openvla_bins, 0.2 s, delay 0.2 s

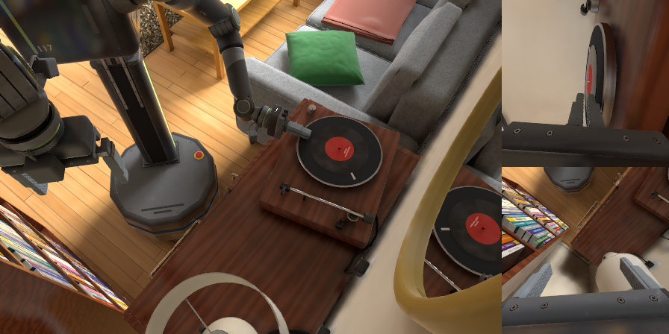R -253 20 532, 2 50 87, 99 -14 6, 110. L 171 -102 1093, 91 39 -16, -4 46 89, 6. Camera 998, -2 -50 -87

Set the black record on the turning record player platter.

128 128 128 128 128 128 255 115 118 121 128 128 128 69
